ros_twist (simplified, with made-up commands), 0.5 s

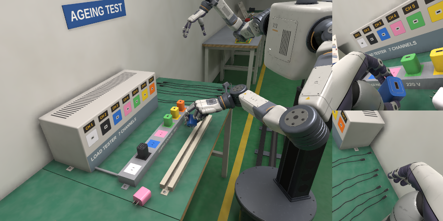R 356 -484 344, 0 0 -100, 100 0 0, 96, tips 15 -12 123, 21 106 124, 4 106 125, -13 107 122, -28 104 102. L 510 34 89, 47 -22 -85, -88 -2 -48, 34, tips 15 -22 124, 23 -71 125, 6 -72 125, -10 -42 56, -22 -42 51. Base. Camera 725 856 608, -10 -87 -49, -99 16 -7

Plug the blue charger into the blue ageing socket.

right_twist: {linear: {x: 0.000, y: 0.000, z: 0.000}, angular: {x: 0.00, y: 0.00, z: 0.00}}
right_gripper: {position: 0.096}
right_thumb: {thumb_x: 0.000, thumb_y: 0.000, thumb_z: 0.000}
right_index: {index_x: 0.000, index_y: 0.000, index_z: 0.000}
right_middle: {middle_x: 0.000, middle_y: 0.000, middle_z: 0.000}
right_ring: {ring_x: 0.000, ring_y: 0.000, ring_z: 0.000}
right_little: {little_x: 0.000, little_y: 0.000, little_z: 0.000}
left_twist: {linear: {x: 0.107, y: 0.042, z: 0.013}, angular: {x: -0.57, y: -0.03, z: 0.46}}
left_gripper: {position: 0.020}
left_thumb: {thumb_x: 0.000, thumb_y: 0.000, thumb_z: 0.000}
left_index: {index_x: 0.000, index_y: 0.000, index_z: 0.000}
left_middle: {middle_x: 0.000, middle_y: 0.000, middle_z: 0.000}
left_ring: {ring_x: 0.000, ring_y: 0.000, ring_z: 0.000}
left_little: {little_x: 0.000, little_y: 0.000, little_z: 0.000}
cmd_vel: {linear: {x: 0.000, y: 0.000}, angular: {z: 0.000}}
